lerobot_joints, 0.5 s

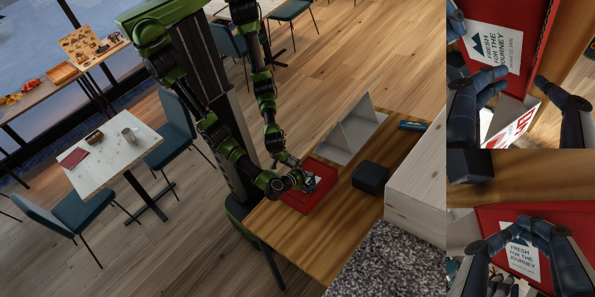R joints -5 25 41 77 -79 62, 585 8 922, 8 56 -82, 9 -83 -56, 0, tips 0 -7 143, 12 3 146, -12 4 145. L joints -36 11 79 3 -112 53, 455 27 934, 32 34 -88, -91 -12 -39, 36, tips 0 27 145, 12 -26 146, -12 -26 147. Torso joints 820. Base. Camera 1295 -564 2102, -70 25 -66, 56 77 -30
{"right_j1.pos": -5.3, "right_j2.pos": 25.4, "right_j3.pos": 41.1, "right_j4.pos": 77.3, "right_j5.pos": -78.9, "right_j6.pos": 61.5, "right_grip.pos": 0, "right_thumb_x.pos": 0.0, "right_thumb_y.pos": -6.6, "right_thumb_z.pos": 143.4, "right_index_x.pos": 11.5, "right_index_y.pos": 3.4, "right_index_z.pos": 145.5, "right_middle_x.pos": -11.5, "right_middle_y.pos": 4.1, "right_middle_z.pos": 144.7, "left_j1.pos": -35.6, "left_j2.pos": 10.7, "left_j3.pos": 78.8, "left_j4.pos": 2.9, "left_j5.pos": -111.8, "left_j6.pos": 53.0, "left_grip.pos": 29, "left_thumb_x.pos": 0.0, "left_thumb_y.pos": 27.5, "left_thumb_z.pos": 145.4, "left_index_x.pos": 11.5, "left_index_y.pos": -25.6, "left_index_z.pos": 146.4, "left_middle_x.pos": -11.5, "left_middle_y.pos": -25.7, "left_middle_z.pos": 146.6, "t1.pos": 819.6, "forward.pos": 0.0, "left.pos": 0.0, "turn_left.pos": 0.0}

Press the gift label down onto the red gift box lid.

{"right_j1.pos": -10.8, "right_j2.pos": 19.2, "right_j3.pos": 54.1, "right_j4.pos": 70.1, "right_j5.pos": -78.5, "right_j6.pos": 74.4, "right_grip.pos": 0, "right_thumb_x.pos": 0.0, "right_thumb_y.pos": 5.7, "right_thumb_z.pos": 138.1, "right_index_x.pos": 11.5, "right_index_y.pos": -5.8, "right_index_z.pos": 141.4, "right_middle_x.pos": -11.5, "right_middle_y.pos": -3.2, "right_middle_z.pos": 141.7, "left_j1.pos": -31.9, "left_j2.pos": -9.2, "left_j3.pos": 109.9, "left_j4.pos": -1.4, "left_j5.pos": -111.7, "left_j6.pos": 46.9, "left_grip.pos": 98, "left_thumb_x.pos": 0.0, "left_thumb_y.pos": 72.0, "left_thumb_z.pos": 146.9, "left_index_x.pos": 11.5, "left_index_y.pos": -72.5, "left_index_z.pos": 147.0, "left_middle_x.pos": -11.5, "left_middle_y.pos": -72.7, "left_middle_z.pos": 147.3, "t1.pos": 819.9, "forward.pos": 0.1, "left.pos": 0.0, "turn_left.pos": 0.0}
